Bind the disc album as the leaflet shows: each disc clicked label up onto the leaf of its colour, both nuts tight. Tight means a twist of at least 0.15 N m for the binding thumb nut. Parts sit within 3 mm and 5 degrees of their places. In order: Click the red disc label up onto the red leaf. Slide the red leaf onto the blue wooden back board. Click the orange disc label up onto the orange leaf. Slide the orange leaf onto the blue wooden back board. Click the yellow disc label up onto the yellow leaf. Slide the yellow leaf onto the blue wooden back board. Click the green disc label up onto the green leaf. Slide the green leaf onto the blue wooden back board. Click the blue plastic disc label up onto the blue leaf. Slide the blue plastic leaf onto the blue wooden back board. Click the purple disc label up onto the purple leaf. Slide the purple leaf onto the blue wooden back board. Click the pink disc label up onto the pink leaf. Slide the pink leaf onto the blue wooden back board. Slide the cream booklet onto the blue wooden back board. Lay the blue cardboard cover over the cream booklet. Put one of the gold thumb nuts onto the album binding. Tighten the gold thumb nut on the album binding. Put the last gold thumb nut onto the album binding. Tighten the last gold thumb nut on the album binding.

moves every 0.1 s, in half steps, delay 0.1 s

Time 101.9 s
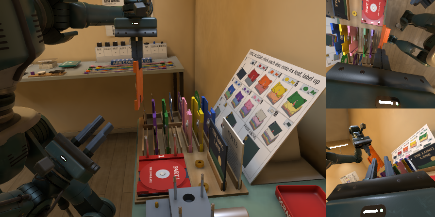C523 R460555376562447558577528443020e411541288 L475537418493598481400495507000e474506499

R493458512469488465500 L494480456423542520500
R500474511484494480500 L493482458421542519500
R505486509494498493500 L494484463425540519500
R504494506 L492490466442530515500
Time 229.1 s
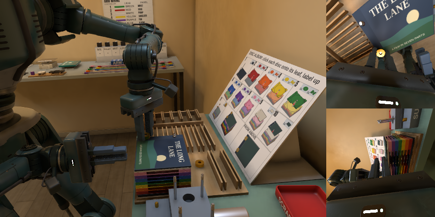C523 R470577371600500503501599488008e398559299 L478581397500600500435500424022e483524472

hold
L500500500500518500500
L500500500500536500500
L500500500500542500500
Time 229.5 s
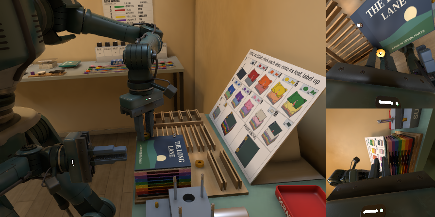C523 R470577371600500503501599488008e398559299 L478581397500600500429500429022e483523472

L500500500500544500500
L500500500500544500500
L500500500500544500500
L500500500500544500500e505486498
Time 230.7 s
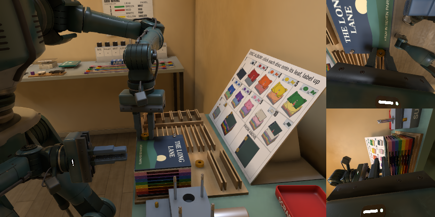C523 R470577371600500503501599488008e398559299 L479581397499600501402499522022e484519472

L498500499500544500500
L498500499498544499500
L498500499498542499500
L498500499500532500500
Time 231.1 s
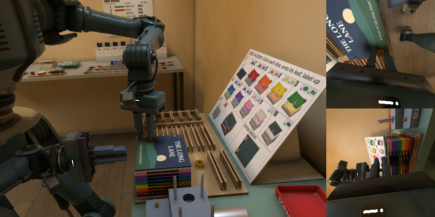C523 R470577371600500503501599488008e398559299 L479581397500600501413500549022e485517472

L498500499500522500500e503490499
L498500499500516500500
L498500499500514500500
L498500499500514500500
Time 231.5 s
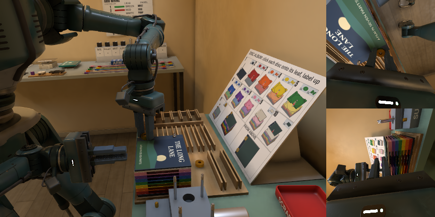C523 R470577371600500503501599488008e398559299 L479581397500600500424500565022e485516471

L498500499500516500500
L498500499500516500500
L498500499500514500500
L498500499500514500500
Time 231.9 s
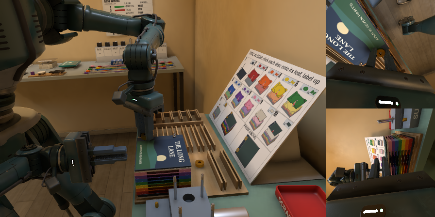C523 R470577371600500503501599488008e398559299 L479581397500600500432499573022e485516471

L498500499500514500500
L498500499500514500500
L498500499500514500500
L498500499500516500500
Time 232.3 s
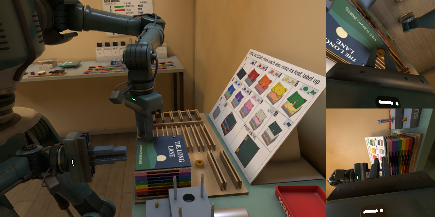C523 R470577371600500503501599488008e398559299 L479581397500600500439499579022e485515471

L498500499500516500500
L498500499500514500500
L498500499500514500500
L498500499500516500500
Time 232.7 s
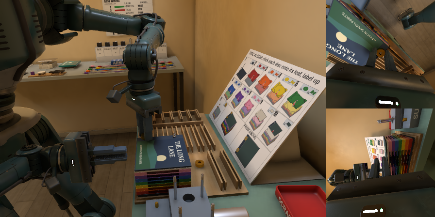C523 R470577371600500503501599488008e398559299 L479581397500600500449499586022e485515471

L498500499500516500500
L498500499500516500500
L500500500500496500500
hold
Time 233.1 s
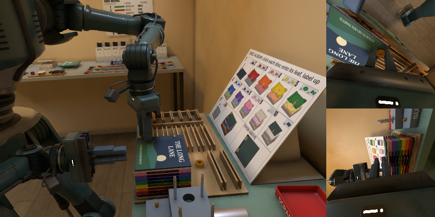C523 R470577371600500503501599488008e398559299 L478581397500600501457499590023e485515471

hold
hold
hold
L502500501500512500500
L502500501500524500500
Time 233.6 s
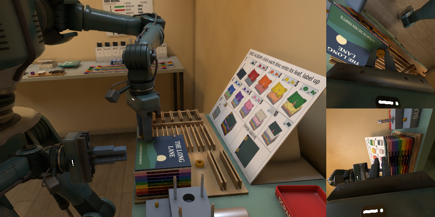C523 R470577371600500503501599488008e398559299 L478581397500600501454499589023e485515471

L500500500500520500500
hold
hold
L498500499500502500515
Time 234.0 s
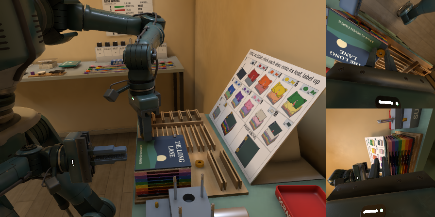C523 R470577371600500503501599488008e398559299 L479581397500600501463499593023e485514471

hold
L500500500
hold
L502498501
L502492501
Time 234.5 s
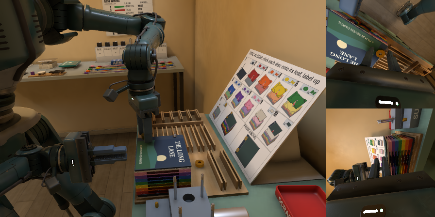C523 R470577371600500503501599488008e398559299 L478581397500600501463499593038e485514471

L504482500500494500500
L513476499500476500500
L527474498500454500500
L543482496500428500500
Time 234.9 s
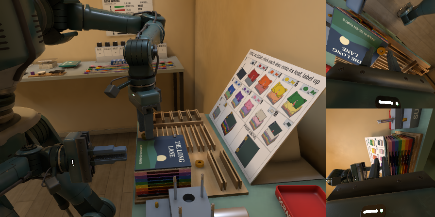C523 R470577371600500503501599488008e398559299 L479578397500600500460499592038e486513471

L555490493500406500500
L561496493499394502500e502500490
L564496492500390500500e503500488
L564496492500390500500e503500488
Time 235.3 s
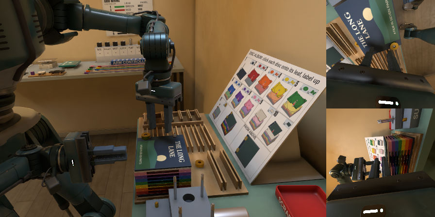C523 R470577371600500503501599488008e398559299 L491575396499600501411499546038e486513470

L561498493500392500500
L563498494500390500500
L564498492500390500500
L566496493500390500500
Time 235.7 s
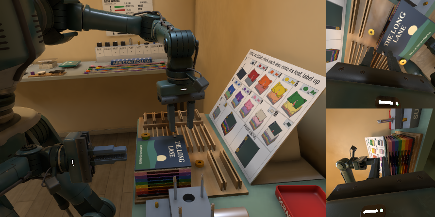C523 R470577371600500503501599488008e398559299 L504574394499600501406499466038e487514467

L563496494498392499500e504500476
L561500493499394497500e504496474
L557508493501400498500
L545530495500418500500
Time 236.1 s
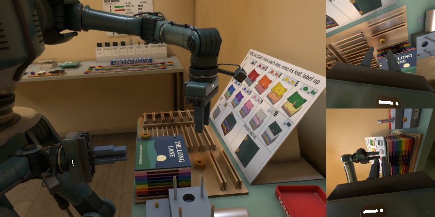C523 R470577371600500503501599488008e398559299 L518574393499600500460500408038e487514461

L532552496500444500500
L516566498500470500500
L507566499
L502548501
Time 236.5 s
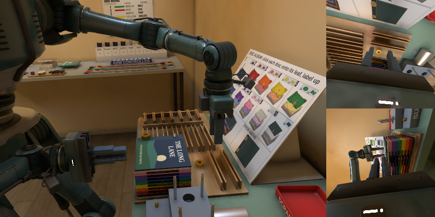C523 R470577371600500503501599488008e398559299 L526584392499600501504501400038e487519455

L499526502
L500510500
hold
hold
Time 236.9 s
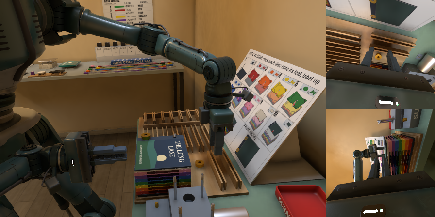C523 R470577371600500503501599488008e398559299 L526590392499600500505500400038e486523454

hold
L500500500
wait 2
L486502498
L470508499
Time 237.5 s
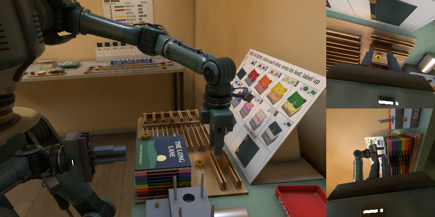C523 R470577371600500503501599488008e398559299 L526591392500600500504500400038e486523454

L459520500
L455530499
L464538498e494514510
L478540500
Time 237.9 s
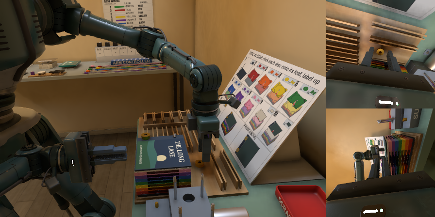C523 R470577371600500503501599488008e398559299 L517596391500600500504500400038e484526457

L491530501
L496518498500500500462
hold
L500502500
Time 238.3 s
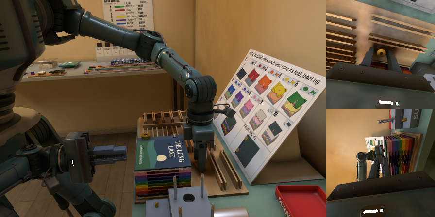C523 R470577371600500503501599488008e398559299 L515601391500600500504500400038e484528457

hold
hold
hold
hold
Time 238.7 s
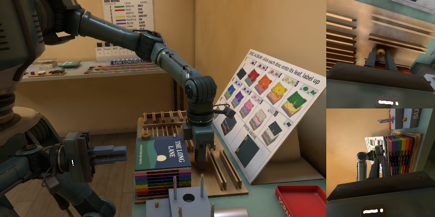C523 R470577371600500503501599488008e398559299 L515601391500600500504500400024e483528457

hold
L500498500
L500490500500498500500
L500476500500496500500
L500448500500488500500
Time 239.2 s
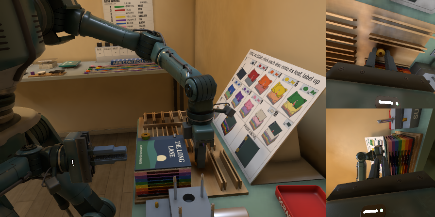C523 R470577371600500503501599488008e398559299 L515600391500600500505500400024e484528458

L500422500500474500500
L497402501500456500500e513458516
L492394503499442502500
L479406509499426502500
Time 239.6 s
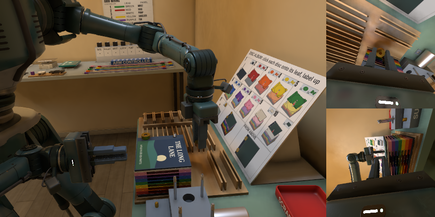C523 R470577371600500503501599488008e398559299 L515582392500600500530500404024e485522460

L462430514501414503500
L448456522502402501500
L440478525500400500500e492504536
L448496522499416502500e491508531
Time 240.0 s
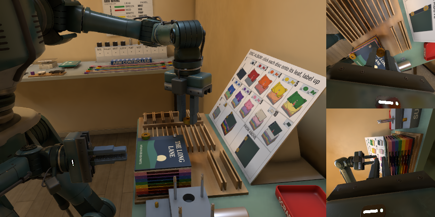C523 R470577371600500503501599488008e398559299 L506569395500600500582500443024e486518466

L462506514499440502500e492512520
L479512509501466503500e494512508
L492510503500486500500e498502504
L497508501e499502502
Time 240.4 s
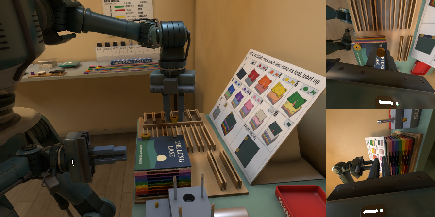C523 R470577371600500503501599488008e398559299 L499570398499600500597501477024e484520471

L500504500500500500500
hold
hold
hold
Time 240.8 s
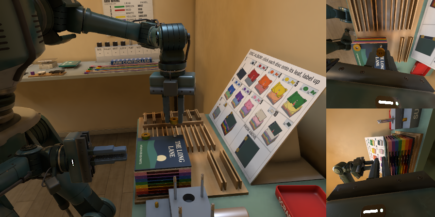C523 R470577371600500503501599488008e398559299 L499571398500600500597500478024e484520472

L500508500
L500516500
L500526500
L502532501
L503532499
